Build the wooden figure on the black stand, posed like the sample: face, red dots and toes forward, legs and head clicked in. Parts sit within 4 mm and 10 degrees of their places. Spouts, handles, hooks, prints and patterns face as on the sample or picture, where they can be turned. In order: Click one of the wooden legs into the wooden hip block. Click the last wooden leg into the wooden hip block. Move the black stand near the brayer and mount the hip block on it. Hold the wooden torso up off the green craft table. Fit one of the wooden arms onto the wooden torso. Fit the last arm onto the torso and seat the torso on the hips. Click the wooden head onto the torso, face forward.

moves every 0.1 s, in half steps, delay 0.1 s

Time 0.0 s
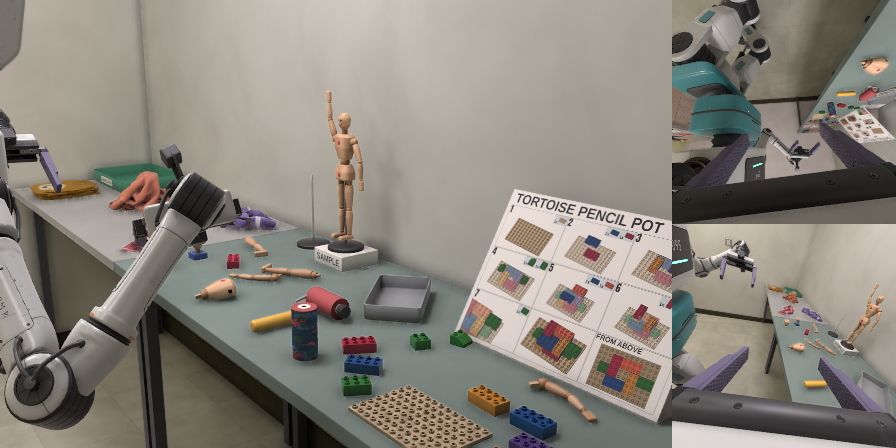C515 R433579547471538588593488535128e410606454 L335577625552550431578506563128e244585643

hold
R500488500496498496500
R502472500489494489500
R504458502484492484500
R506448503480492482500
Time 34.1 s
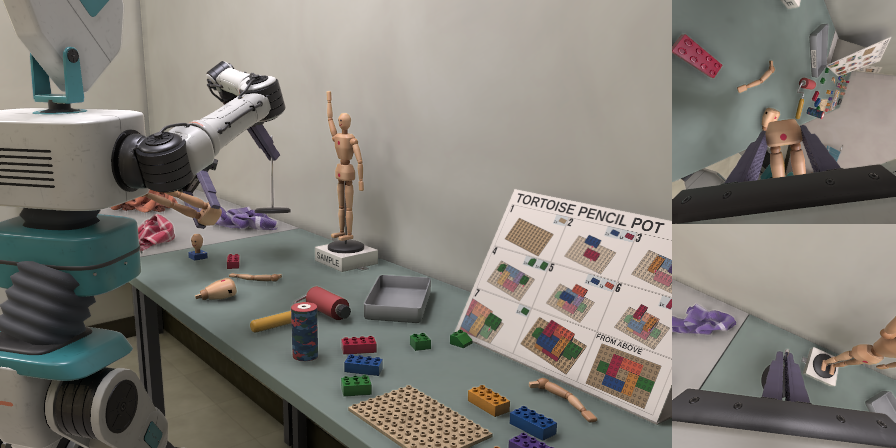C515 R457578738544582537575489435005e459532646 L420605680540556428560424474059e329581691

hold
B499500499
B497500492
B494500480
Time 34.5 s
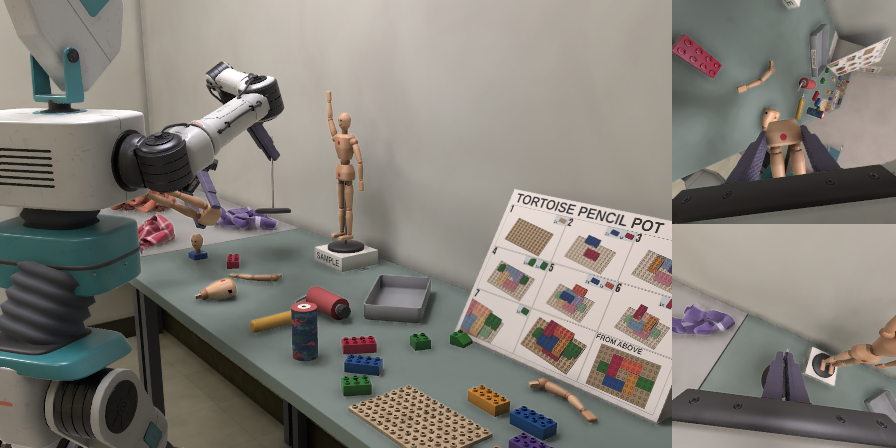C515 R457579738545582536575488434005e458532646 L420605680540556428559424474059e330581691

R502494496 B491500465
R503494494 L502498496 B487501452
R503494494 B484501442
B482501435
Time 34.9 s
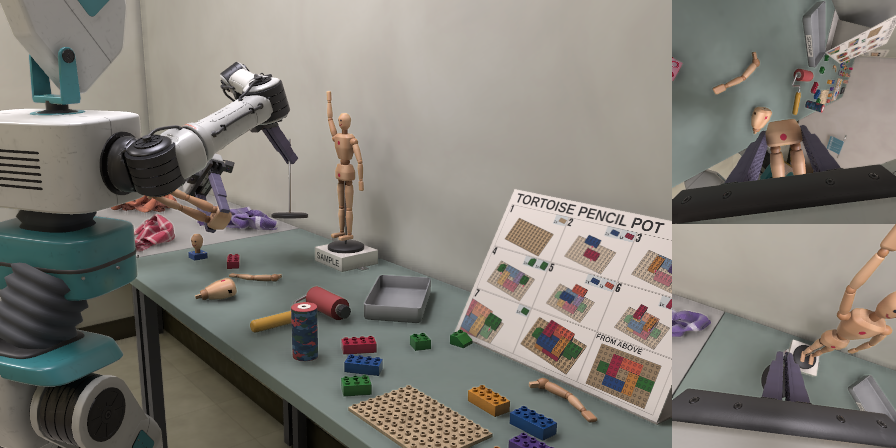C515 R473579721549582530566488426005e462532632 L429605668531556423556424467059e338581690

B481501430
R498496498 B481501429
R498496498 B481501430
B482501435
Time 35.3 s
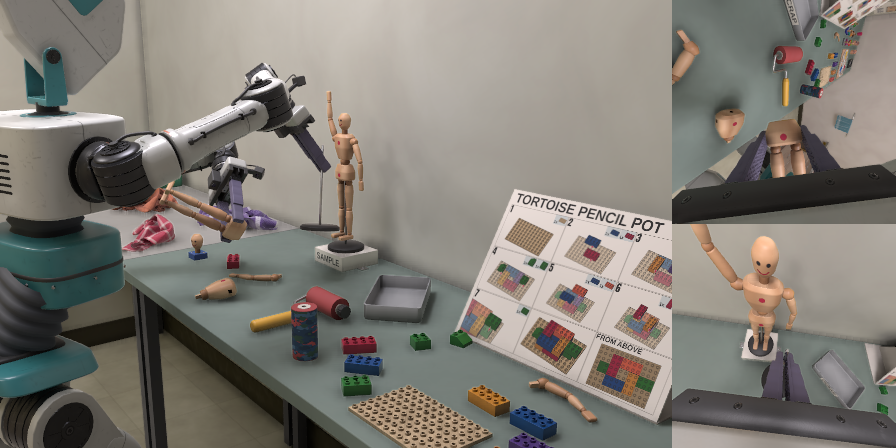C515 R495578685554582519549488414005e465532602 L440605643514556419548424456059e356581684

B484501443
B487501453
R496496502 B491501466
R496496504 B495500480
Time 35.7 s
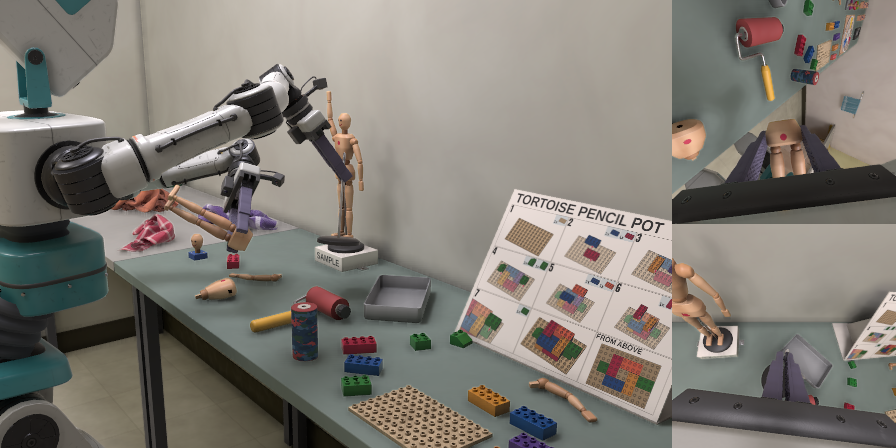C515 R505578657556582511536488407005e463532576 L445605624501557418540424449059e370581676

hold
R498496504 L498500504
hold
hold
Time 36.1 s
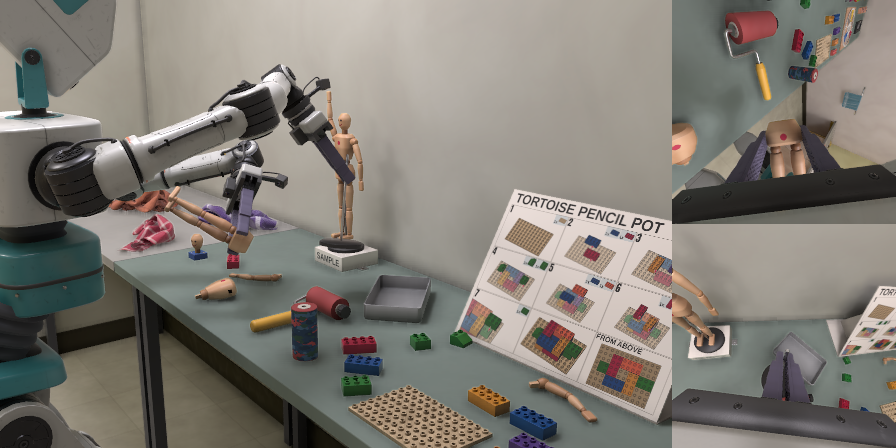C515 R506579652556582509532488406005e462532571 L446605620499556417538424448059e372581675

L500498498
hold
hold
R476504499502494502500 L494500515498496500500
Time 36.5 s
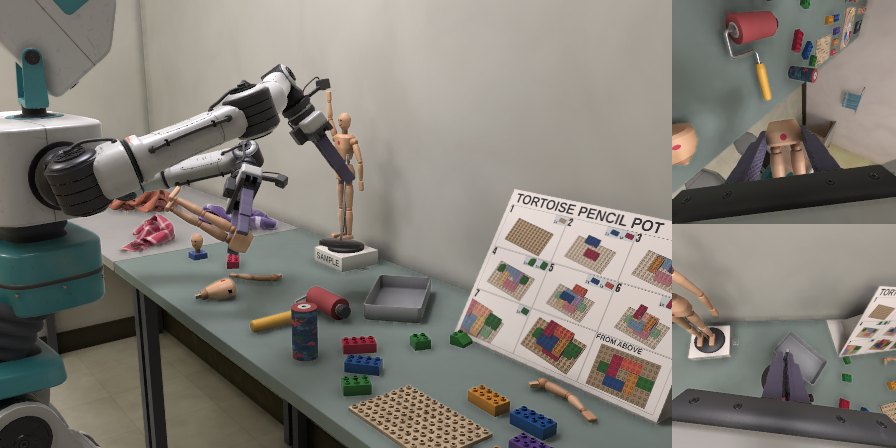C515 R506579652556582509532488406005e462532572 L446605620499556417538424448059e372581675

R452512499506486505500 L490502531496492500500
R430516496507480507500 L485504545494490499500
R420520493507478505500 L484504551494488499500
R412528492508474501500 L481506560492486499500
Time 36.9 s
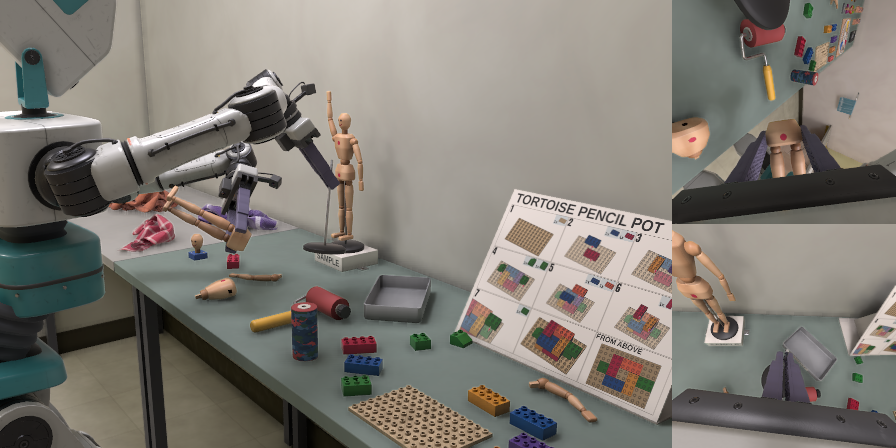C515 R495582652553583520543494410005e465533565 L443606628504554416541422452059e368583679

R411538490510472497500 L480506566492486499500
R415548488510474497500 L480506566492486501500
R423554487507476495500 L481506562492486501500
R437558489505480493500 L484506557494486499500
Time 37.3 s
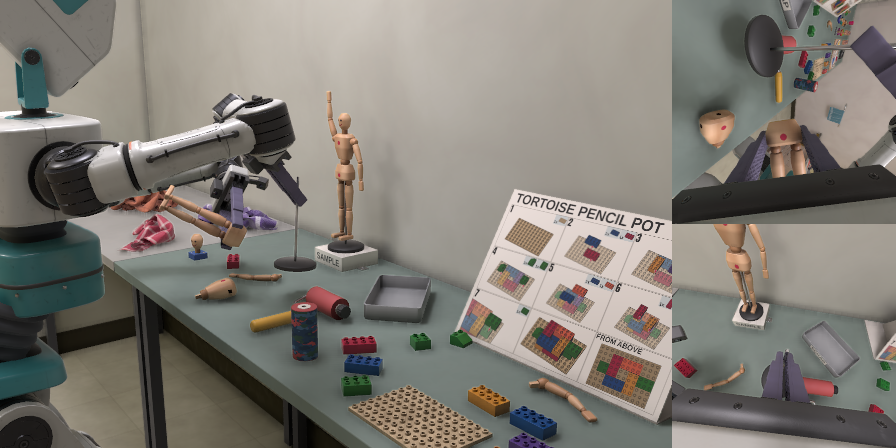C515 R477592650550578538560500420005e469537555 L439608642514548414546420462059e358586685

R453556493503486494500 L484504551494488499500
R474550495500492498500e504522502 L487502541496492500500
R490540497e502514504 L490502531496494500500
R496522498500500500500e499510506 L496502516498496500500
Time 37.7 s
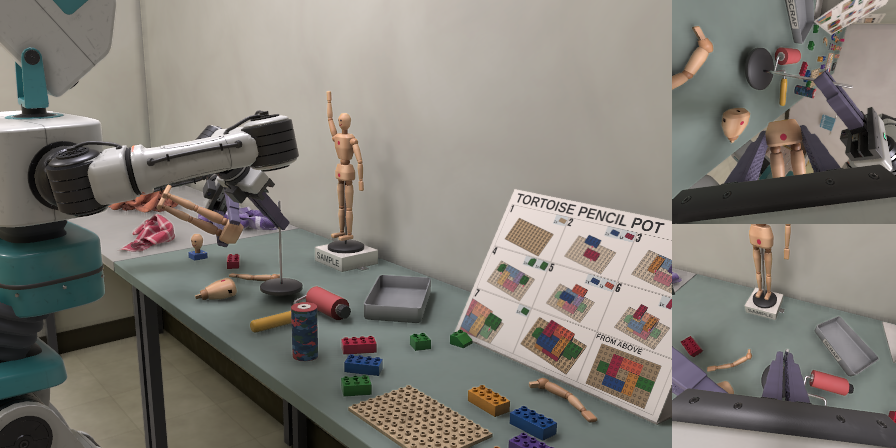C515 R469604648549575544567499426005e471543553 L436609652521545413548418469059e351588689

Re500502502
hold
hold
hold
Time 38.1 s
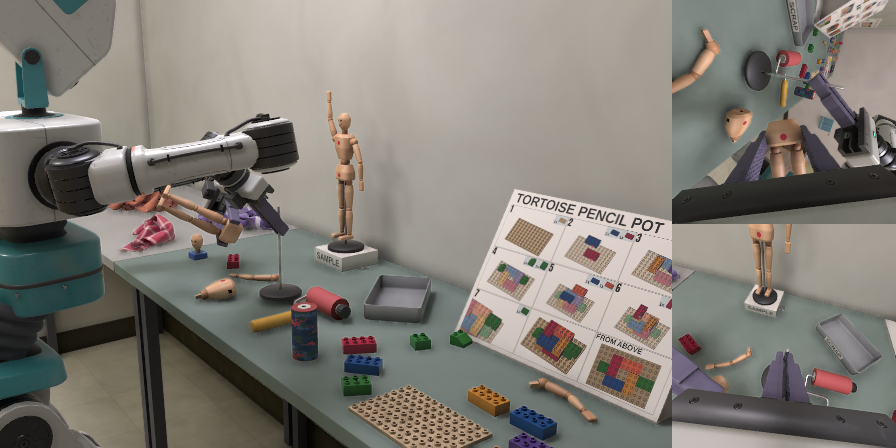C515 R468606648549575544567499426005e471544554 L436609654522544413548418470059e350588689

R500496500 L498498500
R500498500502500498500
R502504500502502498500
R502508498502502498500
R500504500
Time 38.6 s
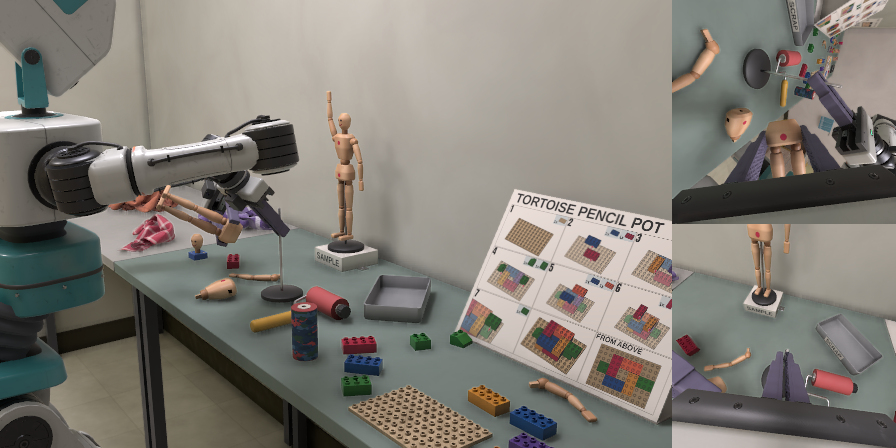C515 R469608648550575544567500425005e471545554 L436609654522544413548418470059e350588689

R500504500500500500522
hold
hold
hold
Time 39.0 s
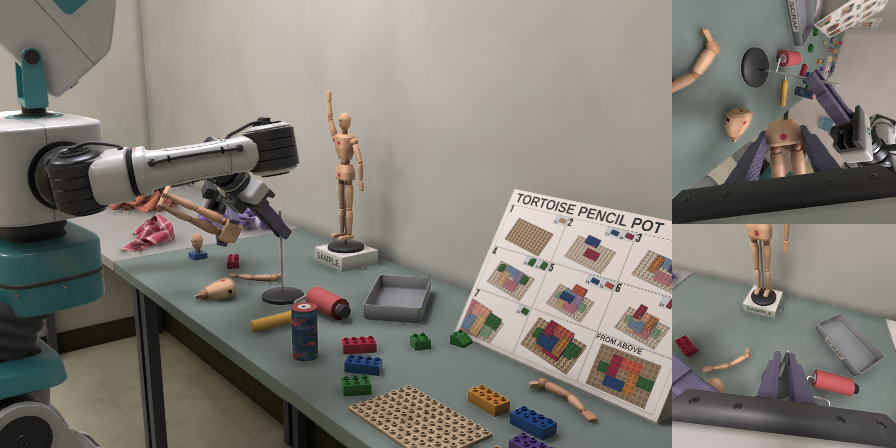C515 R469608649550574545567500425024e471546554 L436609654522544413548418470059e350588689

R498502498
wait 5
R502502500
hold
hold
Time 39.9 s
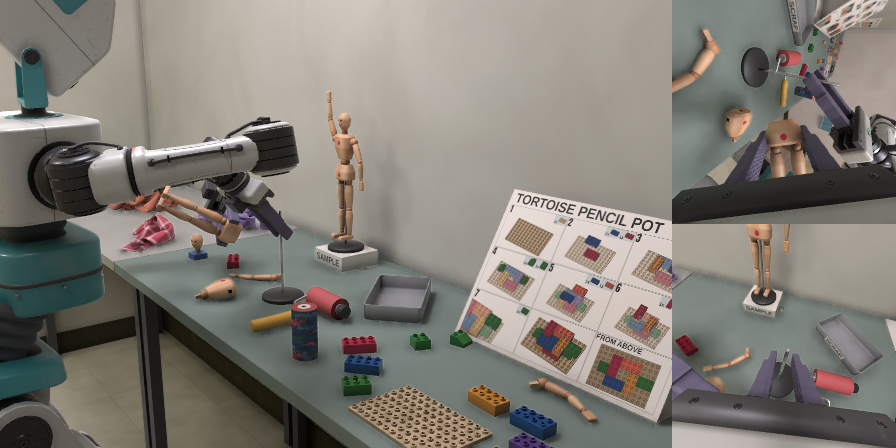C515 R469608649550574544567500425027e471546554 L436609654522544413548418470059e350588689

hold
R494492497
R491486493
R487480488
R487480488
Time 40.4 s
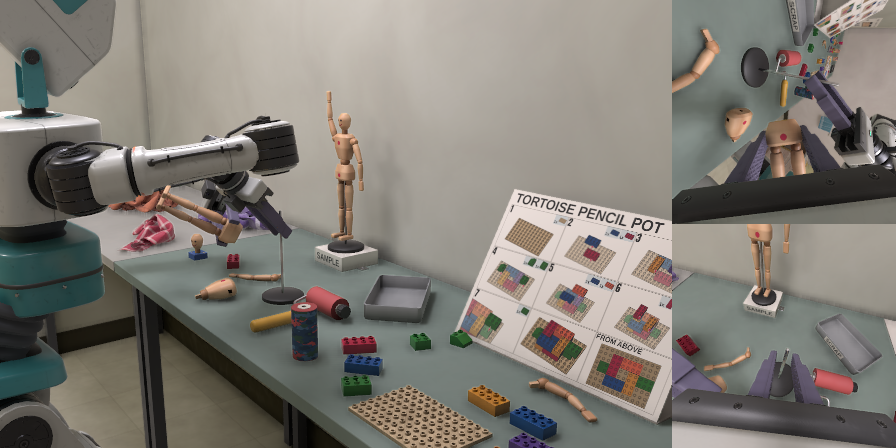C515 R468607648550574544567500425027e471545554 L436609654522544413548418470059e350588689

R493488493 Le495490507
Le492476517
R500500500 Le492470519
Le492468517
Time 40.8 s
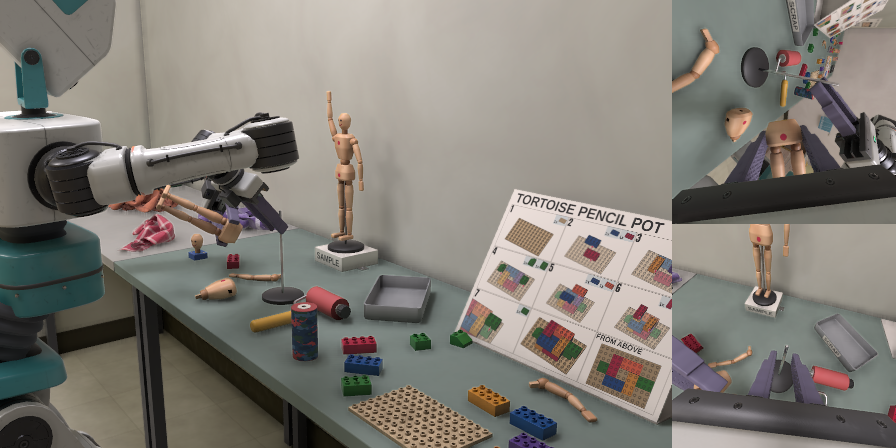C515 R466604646550574544567500425027e471544553 L436609653522544413548418470059e349586691

Le494468515
L500498502e494468513
R493492493 L495484509e495474511
R485480486 L488464521498498502500e490476513
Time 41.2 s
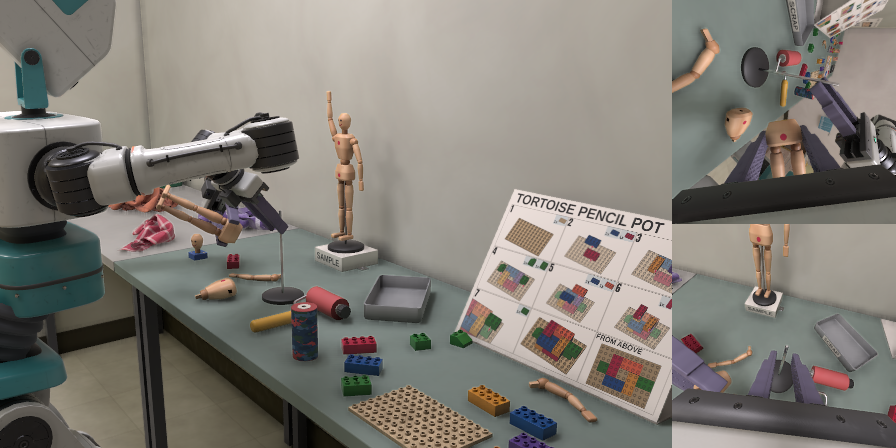C515 R466604646550574544567500425027e471544553 L436609654522544413548418470059e348579694

R482470484 L485438524496498504500
R482466484502502502500e497476492 L488418521491498505500
R482466482501504506500 L492404517483496510500
R482462480501506506500 L495396511476494515500
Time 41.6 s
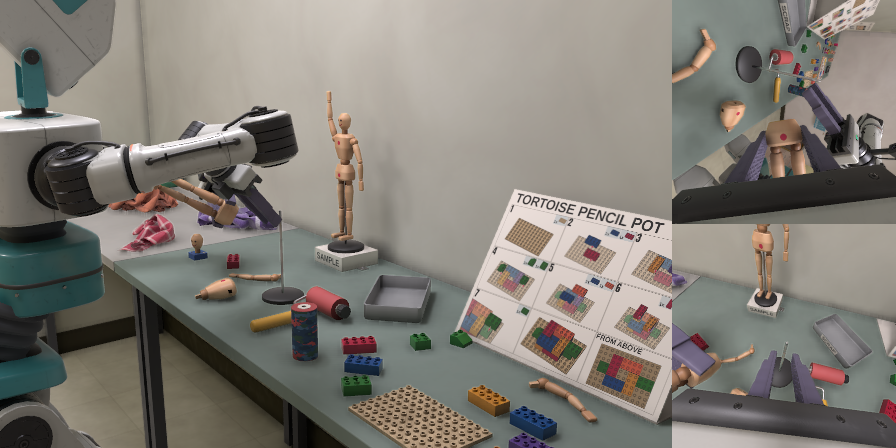C515 R463599643550574545566501425027e471540551 L433596658523542412550418474059e346573697

R484460480501506506500 L498402504472492517500
R488460481501504506500 L500414500468492516500
R492460479503504506500 L504426498466492514500
R494458479503504506500 L506436497466492514500
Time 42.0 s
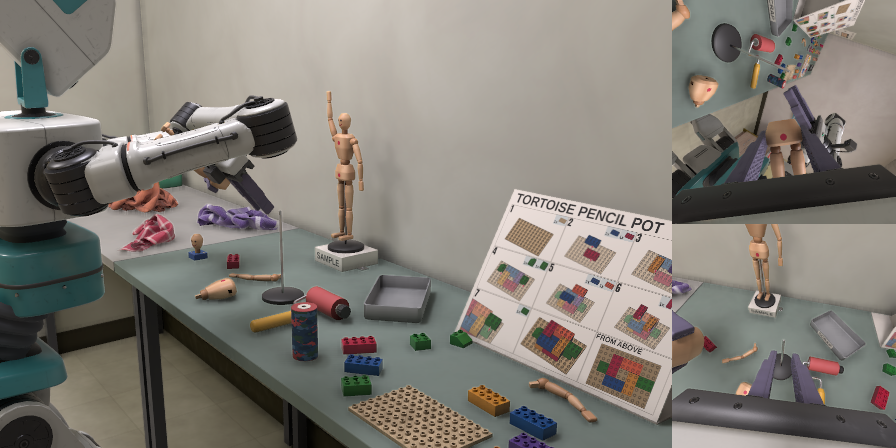C515 R459590638548576544563505423027e471536548 L433575660524526406561421494059e347569697

R497458477503504508500 L507446495466492514500
R499458478503504508500 L507452495464494512500
R498458480503504508500 L507458495463494510500
R500458480503504508500e495482469 L507460495463494508500
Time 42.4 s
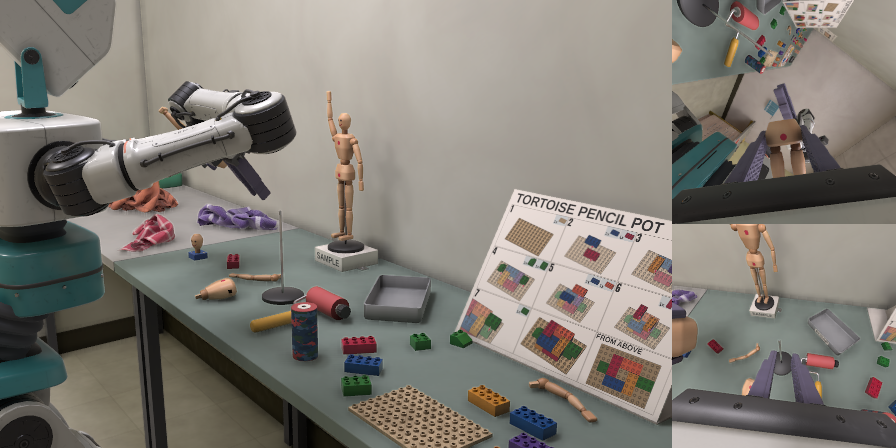C515 R458581634545578545560511421027e471533541 L434562659528504404569430517059e346572697

R502460480503502508500 L507466495465496508500e488528497
R502460480503502508500 L507468493465496508500e488528497
R500462482505502511500 L509474493463496506500e489534493
R498464484505500511500 L509476495461498504500
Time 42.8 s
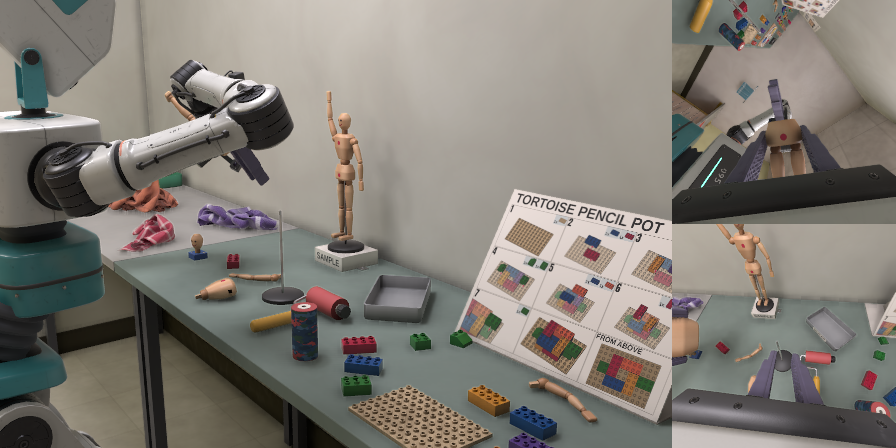C515 R458571629540579546558517420027e470530535 L436555657532480407572442537059e344578696

R495468487503500508500 L509478495463498504500
R495472489503500508500 L509480495464498502500
R491474491503500508500 L506484497464500502500
R489478493503498508500 L506486497462500500500
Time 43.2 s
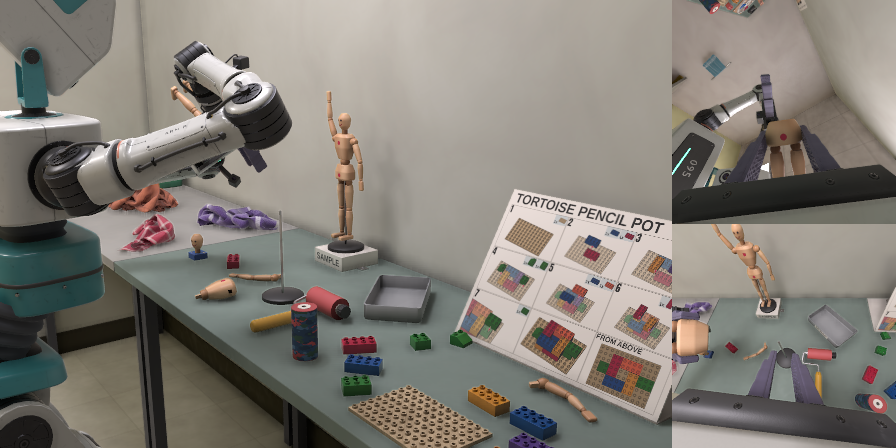C515 R458564626534580549556524421027e469529530 L437550656534455417573457553059e342587693

R487482494503498506500 L507488495462500498500
R488486497501498506500 L506490497464502498500
R492492499 L506492497464504498500
L508496497464504498500
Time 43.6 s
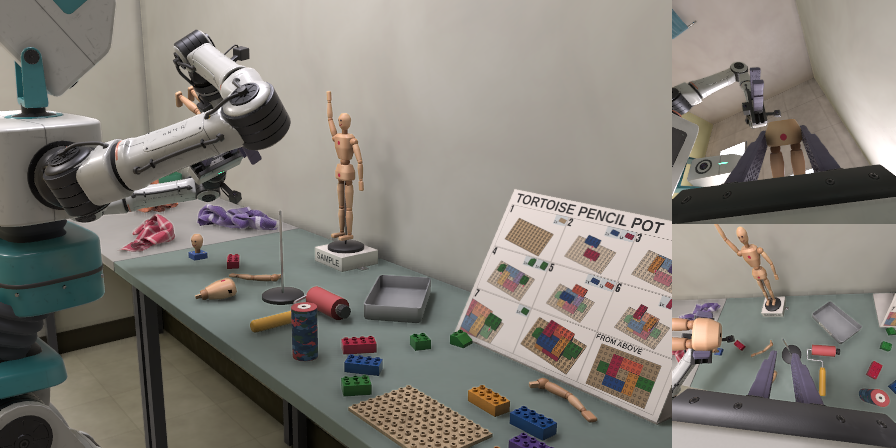C515 R455560625529581551556528422027e469529528 L439547656533433433573473563059e343598687

L506496497462504496500
L507498495462506496500e519538456
L507500495464506494500
L506502497464506494500
